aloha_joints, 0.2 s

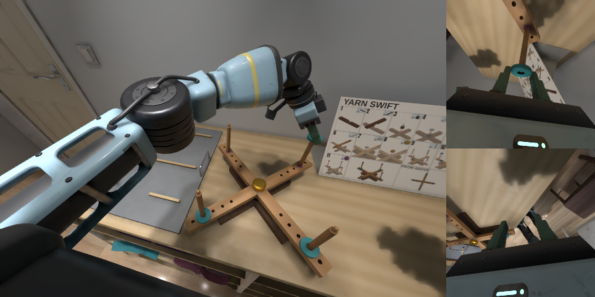R joints 119 76 -71 109 112 -111 -93, 392 -394 230, -16 18 -97, -73 -68 0, 56. L joints 127 -10 -95 38 127 -67 132, 610 -165 214, -1 -59 -81, 100 -2 0, 41. Torso joints 400. Base. Head 14 43. Camera 197 20 489, 71 17 -68, 24 -97 0
[2.209, -0.170, -1.663, 0.669, 2.214, -1.166, 2.308, 0.37, 2.085, 1.329, -1.236, 1.905, 1.962, -1.939, -1.626, 0.51, 0.400, 0.000, 0.000, 0.000, 0.240, 0.748]

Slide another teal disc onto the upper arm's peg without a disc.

[2.189, -0.164, -1.667, 0.687, 2.201, -1.145, 2.309, 0.28, 2.084, 1.330, -1.236, 1.905, 1.962, -1.939, -1.627, 0.51, 0.399, 0.000, 0.000, 0.000, 0.237, 0.746]
